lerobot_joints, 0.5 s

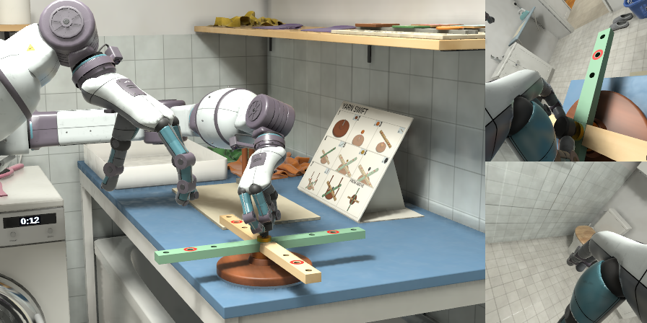R joints 135 84 -66 104 72 -96 43, 640 -609 291, 0 0 -100, 87 -49 0, 119, tips 21 -14 152, 30 130 154, 6 130 155. L joints 127 16 -83 73 113 -66 -63, 825 -162 95, 24 -10 -97, 37 93 0, 16, tips 25 -32 133, 26 -82 136, 9 -55 79. Torso joints 289. Camera 796 -1773 547, -1 98 -19, 100 1 -1
{"right_j1.pos": 135.2, "right_j2.pos": 84.5, "right_j3.pos": -66.0, "right_j4.pos": 104.4, "right_j5.pos": 71.8, "right_j6.pos": -96.2, "right_j7.pos": 42.7, "right_grip.pos": 100, "right_thumb_x.pos": 21.3, "right_thumb_y.pos": -13.6, "right_thumb_z.pos": 151.9, "right_index_x.pos": 29.9, "right_index_y.pos": 129.6, "right_index_z.pos": 153.6, "right_middle_x.pos": 5.7, "right_middle_y.pos": 130.3, "right_middle_z.pos": 154.5, "left_j1.pos": 126.6, "left_j2.pos": 15.9, "left_j3.pos": -82.6, "left_j4.pos": 73.2, "left_j5.pos": 112.6, "left_j6.pos": -65.6, "left_j7.pos": -63.2, "left_grip.pos": 13, "left_thumb_x.pos": 24.7, "left_thumb_y.pos": -32.1, "left_thumb_z.pos": 133.4, "left_index_x.pos": 26.1, "left_index_y.pos": -82.4, "left_index_z.pos": 135.6, "left_middle_x.pos": 8.7, "left_middle_y.pos": -54.8, "left_middle_z.pos": 79.0, "t1.pos": 288.7}

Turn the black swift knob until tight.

{"right_j1.pos": 135.4, "right_j2.pos": 84.4, "right_j3.pos": -65.8, "right_j4.pos": 104.3, "right_j5.pos": 71.8, "right_j6.pos": -96.4, "right_j7.pos": 42.6, "right_grip.pos": 100, "right_thumb_x.pos": 21.2, "right_thumb_y.pos": -13.5, "right_thumb_z.pos": 151.9, "right_index_x.pos": 30.0, "right_index_y.pos": 129.5, "right_index_z.pos": 153.6, "right_middle_x.pos": 5.7, "right_middle_y.pos": 130.2, "right_middle_z.pos": 154.5, "left_j1.pos": 126.5, "left_j2.pos": 1.4, "left_j3.pos": -79.1, "left_j4.pos": 46.3, "left_j5.pos": 122.2, "left_j6.pos": -100.2, "left_j7.pos": -112.6, "left_grip.pos": 1, "left_thumb_x.pos": 25.3, "left_thumb_y.pos": -39.3, "left_thumb_z.pos": 130.7, "left_index_x.pos": 27.7, "left_index_y.pos": -72.6, "left_index_z.pos": 131.9, "left_middle_x.pos": 8.7, "left_middle_y.pos": -54.8, "left_middle_z.pos": 78.9, "t1.pos": 286.8}
